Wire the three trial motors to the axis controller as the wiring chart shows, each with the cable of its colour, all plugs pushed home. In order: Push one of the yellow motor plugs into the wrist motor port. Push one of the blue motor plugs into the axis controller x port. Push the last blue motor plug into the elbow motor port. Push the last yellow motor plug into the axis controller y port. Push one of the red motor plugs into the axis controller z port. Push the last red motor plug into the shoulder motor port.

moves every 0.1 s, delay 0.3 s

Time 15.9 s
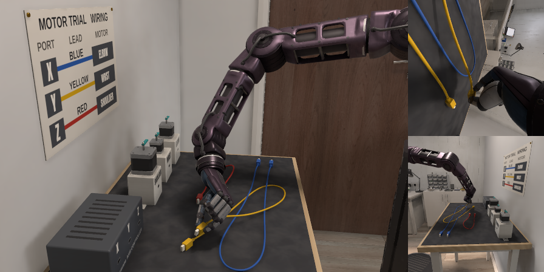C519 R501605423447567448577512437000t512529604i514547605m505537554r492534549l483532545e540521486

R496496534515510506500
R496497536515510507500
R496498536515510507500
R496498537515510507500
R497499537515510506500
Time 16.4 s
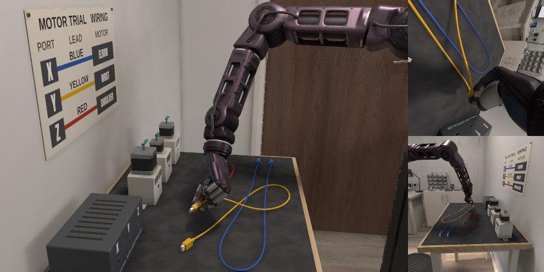C519 R499602440432570478562538431000t512529604i514547605m505537554r492534549l483532545e542508491

R497499537515510506500
R496499538515510507500
R496500538515510507500
R496500537516510506500
R495501536516510506500
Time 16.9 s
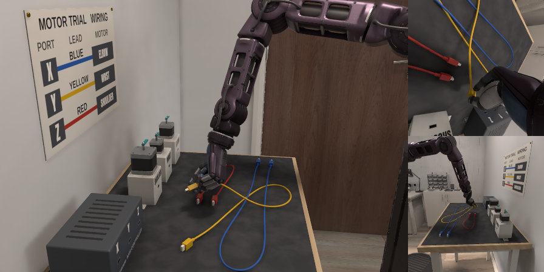C519 R496601461422562508543563435000t512529604i514547605m505537554r492534549l483532545e543500492

R495501535515510507500
R496502533515510507500
R495502532515510507500
R495504531515510506500
R494505528515510506500
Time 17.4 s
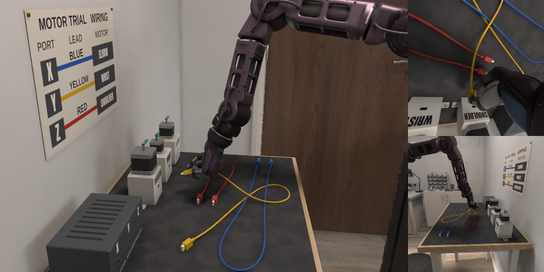C519 R492601481420546537524583449000t512529604i514547605m505537554r492534549l483532545e542500491

R494507524515510507500
R493508521515510507500
R493512515513508506500
R493514509511507505500
R496510504
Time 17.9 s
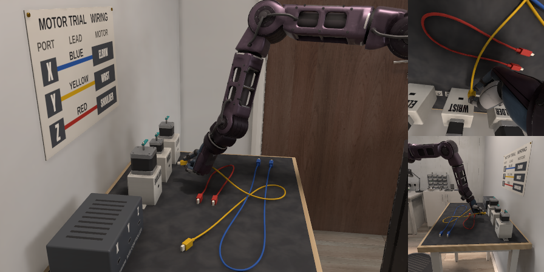C519 R489603498424524561506595471000t512529604i514547605m505537554r492534549l483532545e541508490

R499504500
hold
hold
hold
R498502500
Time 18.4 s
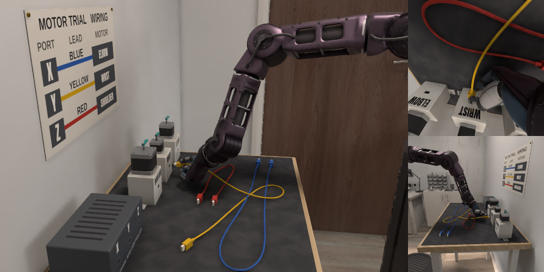C519 R486607503430509571497599485000t512529604i514547605m505537554r492534549l483532545e542521490

R496503501500501499500
R495503501
R495502501
R496500500
R496499500
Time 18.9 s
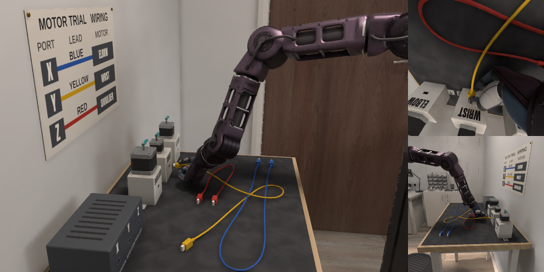C519 R485608503430509571498599485000t512529604i514547605m505537554r492534549l483532545e542522489

R497499500501500500500
R497499500501500499500
R497499500502500498500
R497500500
R498500500501499499500
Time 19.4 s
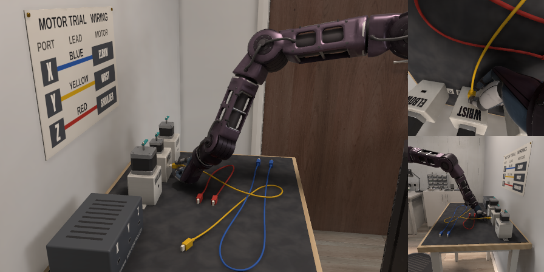C519 R482609504431509571498599486000t512529604i514547605m505537554r492534549l483532545e542524489

R498499500
hold
hold
R497499501500499501500
R496499501500498501500
R495498501501497500500
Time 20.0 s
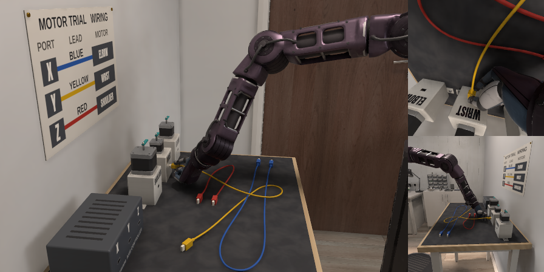C519 R482609504430510571501599487000t512529604i514547605m505537554r492534549l483532545e542525489

R493497502
R491496502502499499500
R490496501503499498500
R489496501503499498500
R490495502
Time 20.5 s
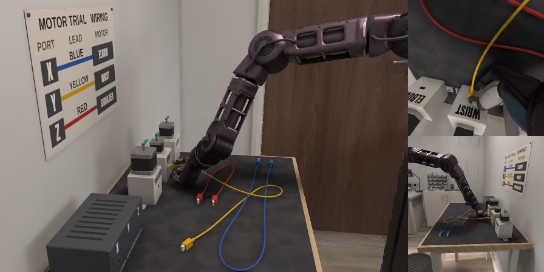C519 R481609504428509569501599488000t513529604i514547605m505537554r492534549l483532545e542525489

hold
hold
R494497502499500503500
R498498501497500505500
R500499501496500505500
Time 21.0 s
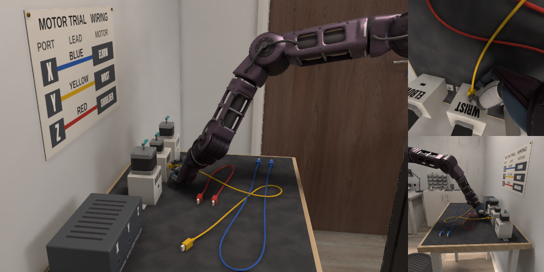C519 R480608504428510569504599490000t515531603i514549606m505537554r492534549l483532545e542526488

R501500500497500504500
R501500500498500503500
hold
hold
hold
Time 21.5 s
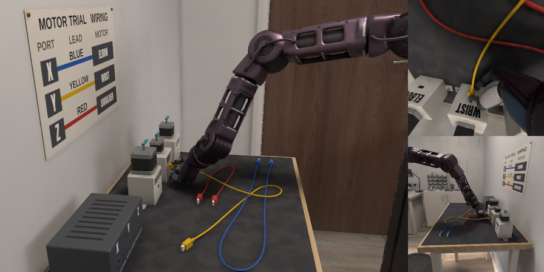C519 R480609504428509569499599486000t514531603i514549606m505537554r492534549l483532545e542525489

Rt502513495i502486494
Rt501500500i500499500
R500499499t500498500i500502500
Rt500496500i499504500
Rt500494500i499507499m500500502r500500501l500500501
Rt500493500i499507499m500500503r500500502
Rt500496501i499504500m500500503r500501504l500501503
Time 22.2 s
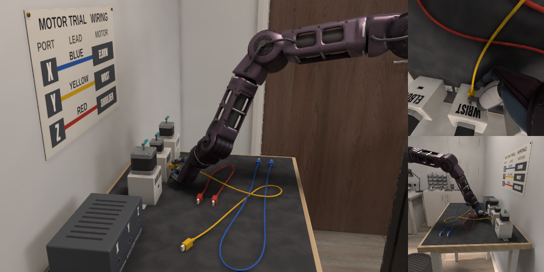C519 R480609504428509569498599485003t513528604i514551606m505537554r492534549l483532545e542524489

Ri499501500m500500505r500500504
Rm500500505r499500503l500500502
Rl500500501
R503499491r500500501l500500501
R507497477m500500502r500500501
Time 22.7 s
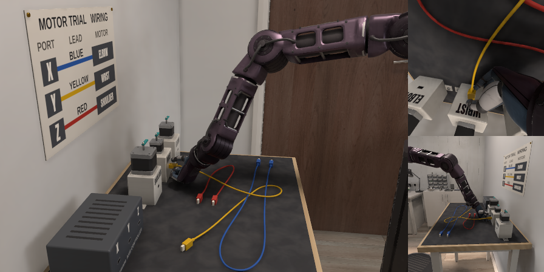C519 R480609504428509569498599485012t513522604i513557605m505536559r492534554l483533548e542524489

R512492473500500497500m500500501l500500501
R516484481500500491500
R520482493500500486500
R524485501499500483500
R527489505499501482500
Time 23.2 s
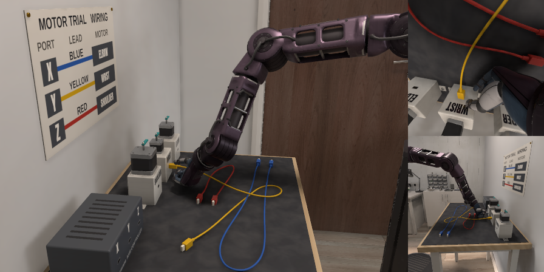C519 R483607496428511569501599485012t513522605i513557605m505536562r492534555l482532550e542523489

R530492506499501481500
R531494507499500481500
R532495509499500480500
R533495510500500480500
R534496510500501481500
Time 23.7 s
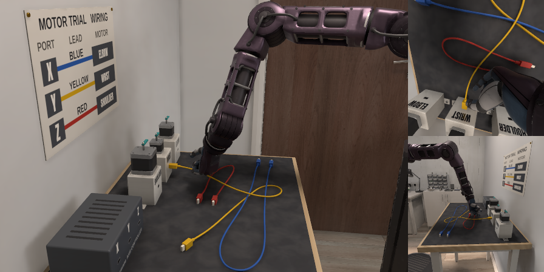C519 R497601497435533568531594484012t513522605i513557605m505536562r492534555l482532550e541508490

R535496510499501481500
R535497511499501481500
R535497511499500480500
R535498510499500480500
R534498511499500481500
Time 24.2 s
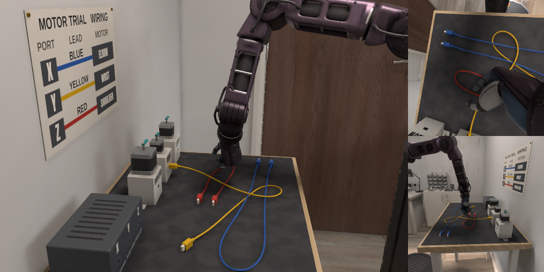C519 R514600502450554568560578483012t513522605i513557605m505536562r492534555l482532550e542499489

R534498511499501481500
R533498510500501481500
R532499510500500481500
R530500509499500481500
R528501509499500481500
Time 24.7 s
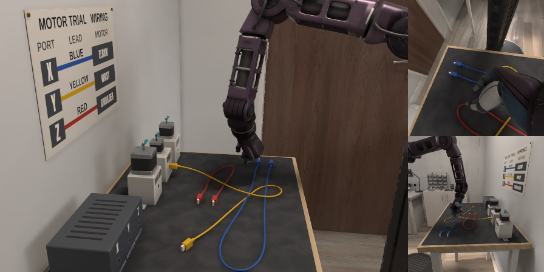C519 R532600508471569567583553482012t513522605i513557605m505536562r492534555l482532550e543496490

R525501509500500481500
R523503509500500481500
R519505509499500482500
R515509510499500484500
R509508508500500489500
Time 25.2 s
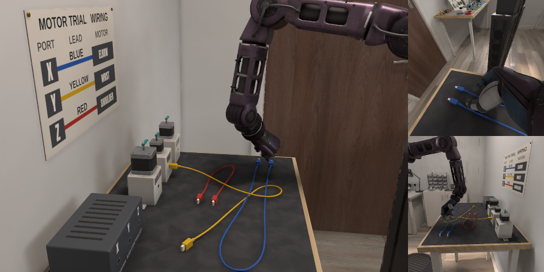C519 R547600514495575566596522482012t513522605i513557605m505536562r492534555l482532550e542500491

R504504503500500495500
hold
hold
R501500499
hold
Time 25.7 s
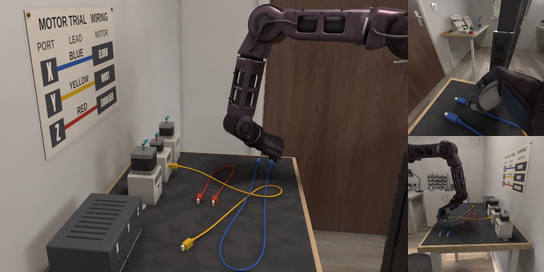C519 R553604517510575565598502482012t513522605i513557605m505536562r492534555l482532550e542508491

hold
R502501508501501499500
R504505516502502499500
R504511517502503499500
R503516514501503499500
R502519509501502499500
R502518504
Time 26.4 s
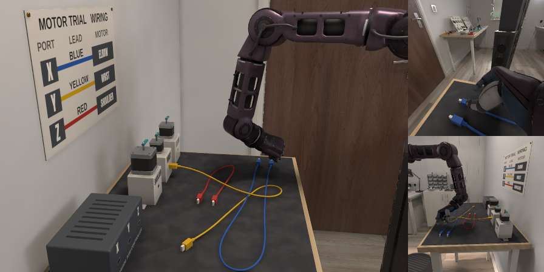C519 R554605522512574566598501480012t513522605i513557605m505536562r492534555l482532550e542510492

R502515500
R501511499
hold
R500501499
hold
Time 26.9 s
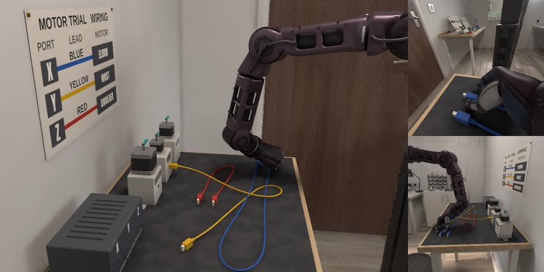C519 R555614525515573566597500478012t513522605i513557605m505536562r492534555l482532550e543521492

hold
Rt499505500i500496500
hold
Rt500505500i500496500
Rt500505500i500495500
Rt500505500
Rt500505500i501495500
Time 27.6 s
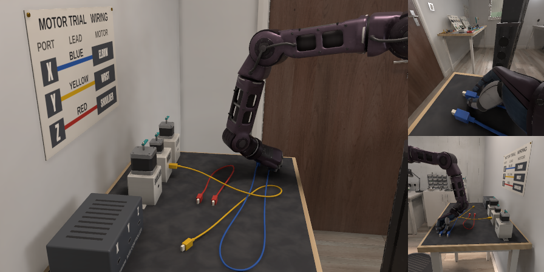C519 R554615525515573566598500478007t512526605i513554605m505536562r492534555l482532550e543522492

Rt501505498i501495498
R501500499t502515494i503485494m500500498r500501498l500501498
Rt503524488i504476488m500500497r500500497l501500498
Rt503527487i504475487l501500498
Ri504474487m500500497r500500498l501500498
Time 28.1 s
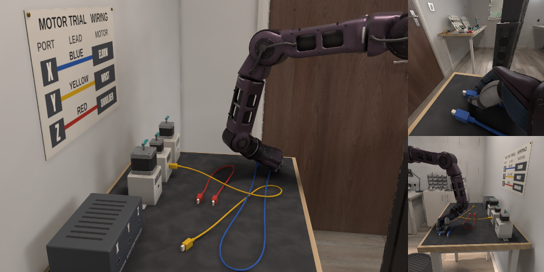C519 R554615525515573566598500478001t513530605i513550605m505536562r492534555l482532550e543522492

Rt504525488m500500497r500500498
Rr500500498l500500498
Rm500500497r500500498l500500498
hold
Rt506525488m500500498r500500498l501499500
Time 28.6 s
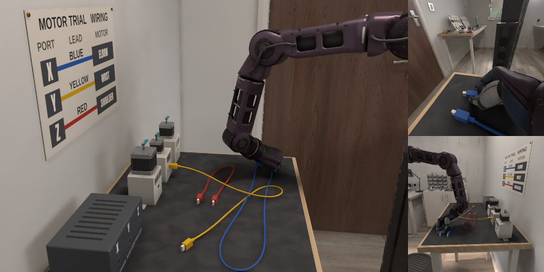C519 R555615525515573566598500478000t511532604i514550605m506537557r492534551l483533547e543522492

hold
hold
hold
hold
Rt504525488
hold
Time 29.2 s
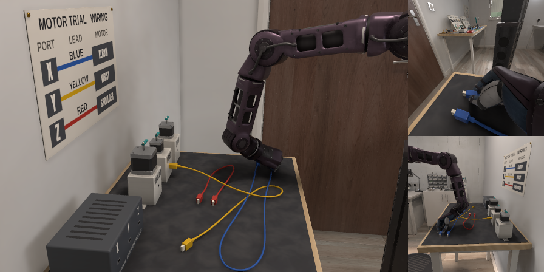C519 R555615525515573566598500478000t512531604i514549605m506537555r492533549l483532545e543522492

hold
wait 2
R500489499
R500478499
R501471499
R501471499
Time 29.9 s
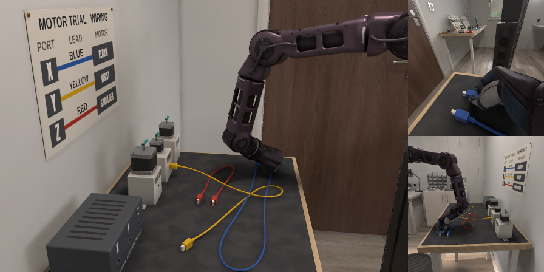C519 R555615525515573566598500478000t512531604i514549605m506537555r492533549l483532545e543522492

R501475499
R500481499
R500489499
hold
hold
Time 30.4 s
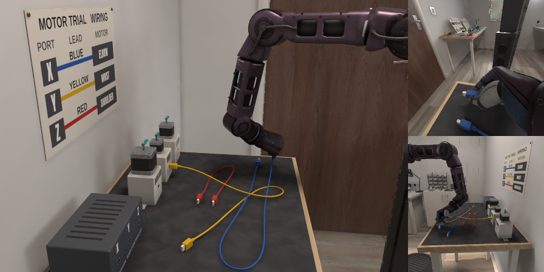C519 R555603525514573566598500478000t512531604i514549605m506537555r492533549l483532545e542509492

hold
R501499499
hold
B504498500
B515492501
B528485502
B537481502
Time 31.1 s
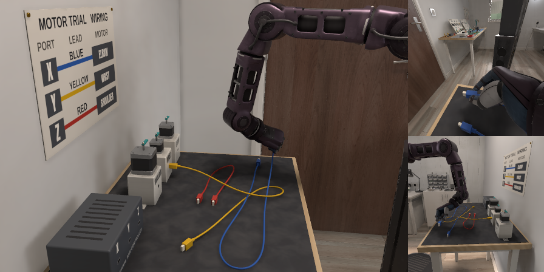C519 R555600525515573566598500478000t512531604i514549605m506537555r492533549l483532545e542507492

B537481502
B529485501
B515492500
hold
hold
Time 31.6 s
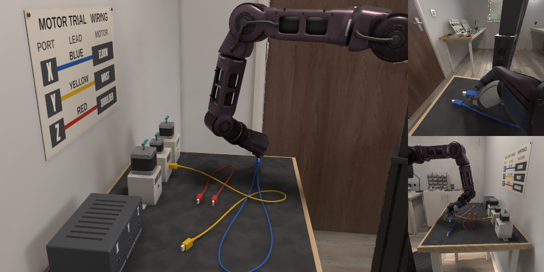C519 R540600514515573567598500479000t512531604i514549605m506537555r492533549l483532545e528507482

hold
hold
hold
hold
hold
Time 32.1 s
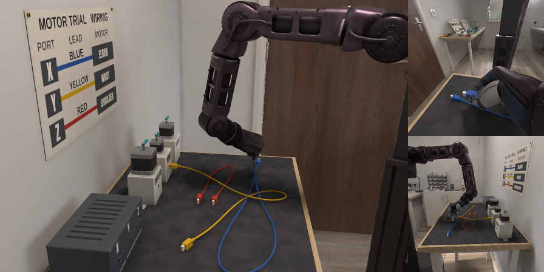C519 R538600513514573566598500479000t512531604i514549605m506537555r492533549l483532545e525506479

hold
hold
hold
hold
R498495492497497504500
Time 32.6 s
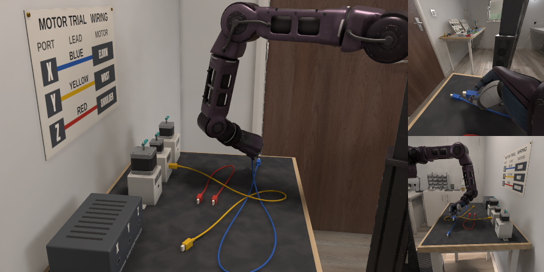C519 R537600513514573567598500479000t512531604i514549605m506537555r492533549l483532545e525507479

R494491485494493508500
R491490478491490511500
R489492474490490512500
R486494470490490513500
R484496467490490512500
R483497465490489512500
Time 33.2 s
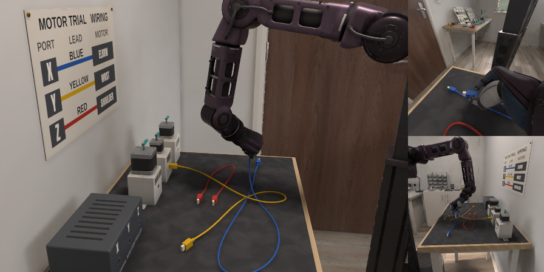C519 R534597506499580560599510488000t512531604i514549605m506537555r492533549l483532545e525499478

R482497463490489512500
R481497462490490513500
R480497460490490513500
R480498459491490512500
R480499458491489512500
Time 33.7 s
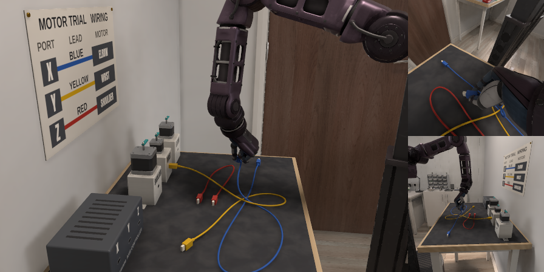C519 R524596488471586542595531503000t512531604i514549605m506537555r492533549l483532545e527489476

R479500458490489513500
R479500458490490513500
R478500457490490512500
R478500457490489512500
R477501456490489513500
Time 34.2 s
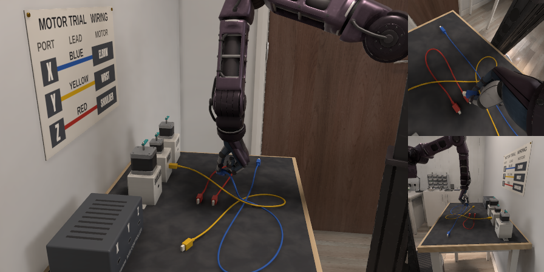C519 R512595466446582519584553513000t511531604i514549605m506537554r492533549l483532545e527486475

R478501457490489513500
R478502458490489513500
R478503459490489513500
R478503460490489513500
R478503460490489513500
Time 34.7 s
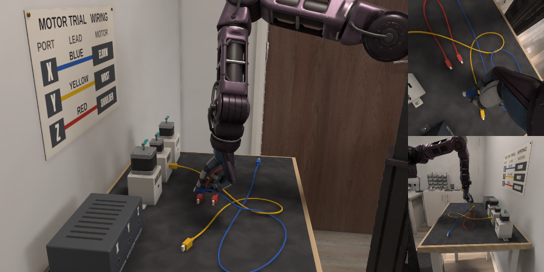C519 R500595443428569494568572516000t511531604i514549605m506537554r492533549l483532545e525493476

R479504461490490512500
R479505463490489512500
R480506464490489513500
R480507466490489513500
R481509469490489513500
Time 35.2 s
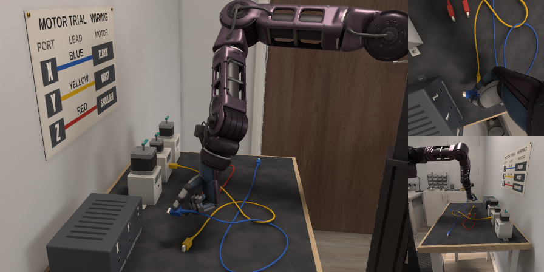C519 R488596421419549468547587512000t511531604i514549605m506537554r492533549l483532545e523507476

R482509472491489513500
R483511475490489513500
R484513478490490513500
R486516485492491511500
R489517491494492509500
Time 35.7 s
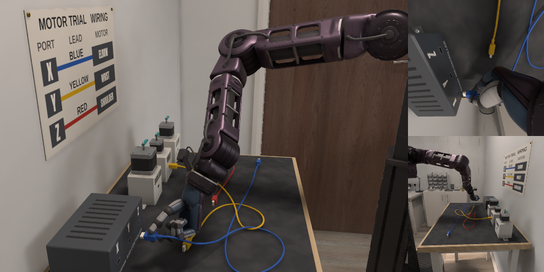C519 R477599404419523446525597503000t511531604i514549605m506537554r492533549l483532545e523523474

R494512497
R499506500499499502500
hold
hold
hold
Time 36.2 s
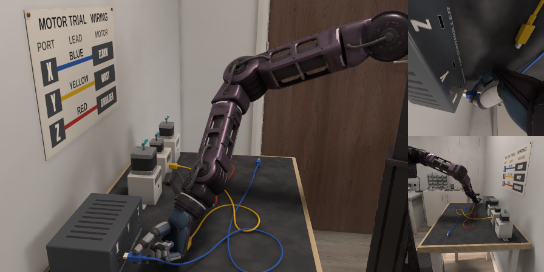C519 R471605397424504435511599494000t511531604i514549605m506537554r492533549l483532545e527538472

hold
hold
R501500500
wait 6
R505495500501499499500
R507493500
R503502501
R497513501500500499500
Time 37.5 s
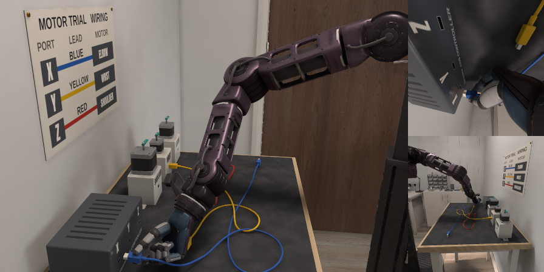C519 R472606398424504435510599494000t511531604i514549605m506537554r492533549l483532545e527539472

R496512500
R498504500
hold
hold
hold
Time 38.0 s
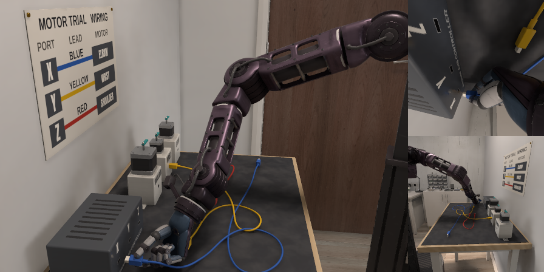C519 R472608398425506434512599495000t511531604i514549605m506537554r492533549l483532545e527540471

hold
R500499499
hold
hold
hold
hold
hold
R501499500
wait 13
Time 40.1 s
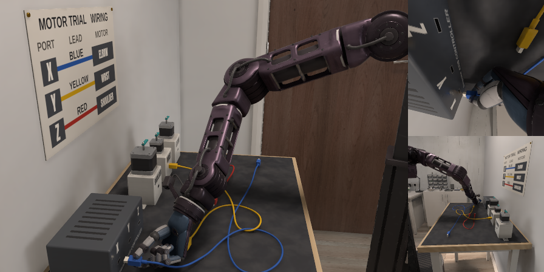C519 R472608398425506434512599495000t511531604i514549605m506537554r492533549l483532545e527539471

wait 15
R499501500498501499500
R497502500496502497500
R496502500496502496500
R497501500496502497500
R497500500498501498500
R497499500
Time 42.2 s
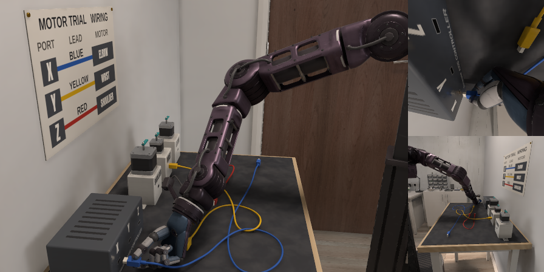C519 R471608398424505435514599492000t510531604i514549605m506537554r492533549l483532545e527540471

R497499500499500500500
R498500501499500499500
R497499501499501499500
R496499500498501499500
hold
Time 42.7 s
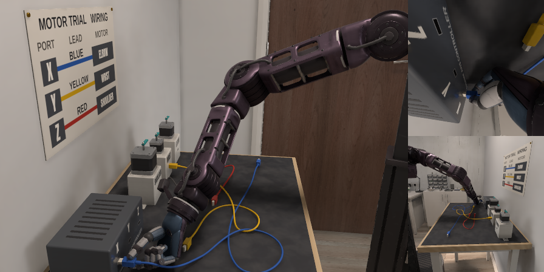C519 R469609398423506436517598488000t510531604i514549605m506537554r492533549l483532545e527541471

hold
R497499500500500500500
hold
hold
R501499499
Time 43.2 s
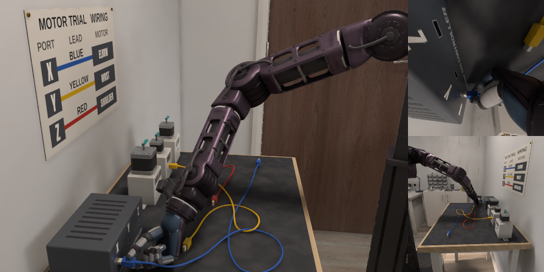C519 R468609399423506436519597485000t509532604i514549605m506537554r492533549l483532545e528541470

R503499498
R503499499499501500500
R503499500499501499500
R501499501
R499499501
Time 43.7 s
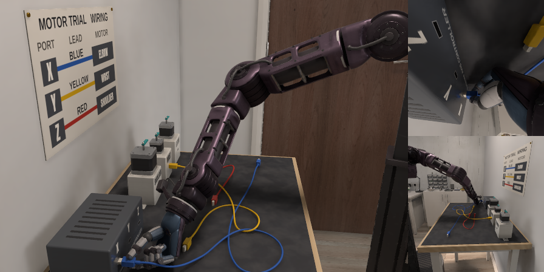C519 R468609399423506436519597485000t509532604i514549605m506537554r492533549l483532545e528541471

R497500500
R497500500
hold
R498499500
hold
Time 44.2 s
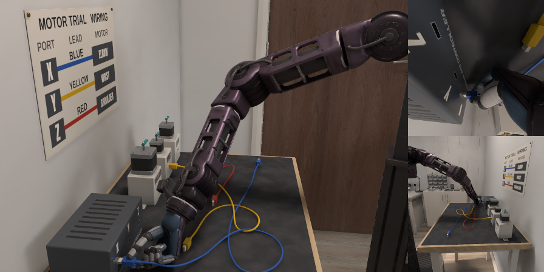C519 R468609399423506437520597484000t509532604i514549605m506537554r492533549l483532545e528541471

hold
R498498500498502499500
R496498500496503498500
R494497500496502497500
R492496501496502497500
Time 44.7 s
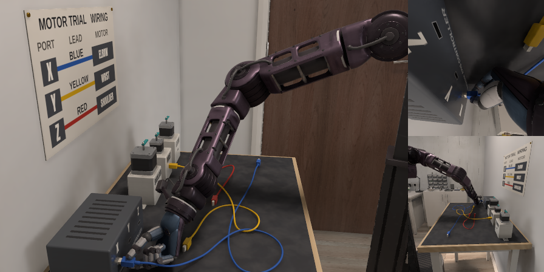C519 R468609399423506437520597484000t509532604i514549605m506537554r492533549l483532545e528541471

R490495501496501497500
R489495502497501498500
R488495502497501499500
R490495501498501499500
R491496501
